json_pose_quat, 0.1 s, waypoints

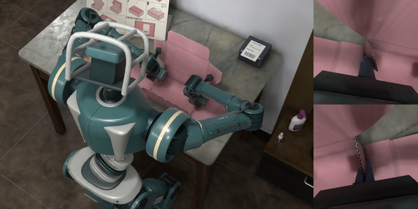R 447 -120 17, 30 -1 -95, -2 -100 0, 3. L 460 99 37, 43 0 -90, -2 -100 -1, 0. Base. Camera -570 -594 1569, 48 33 -82, 55 -83 -1
{"right": {"position": [0.447, -0.120, 0.017], "rotation": [0.003, 0.988, -0.011, 0.153], "gripper": 0.003}, "left": {"position": [0.460, 0.099, 0.037], "rotation": [0.004, -0.976, 0.011, -0.218], "gripper": 0.000}, "base": [0.000, 0.000, 0.000]}

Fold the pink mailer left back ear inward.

{"right": {"position": [0.448, -0.120, 0.010], "rotation": [0.003, 0.989, -0.012, 0.145]}, "left": {"position": [0.468, 0.078, 0.036], "rotation": [-0.011, -0.976, 0.016, -0.215]}, "base": [-0.001, 0.000, 0.000]}
